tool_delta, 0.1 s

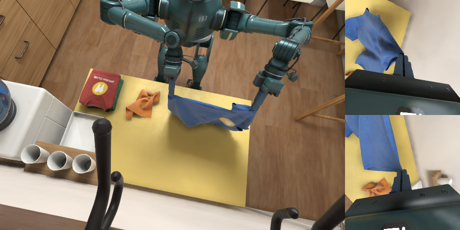R 38 715 344, -2 76 -65, -23 -63 -74, 2. L 345 640 261, -19 77 -61, -9 -64 -77, 2. Base. Camera 1796, 6 94 33, 100 -6 0

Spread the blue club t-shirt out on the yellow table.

R499512526496501500502 L501513530497499500499 B500500500
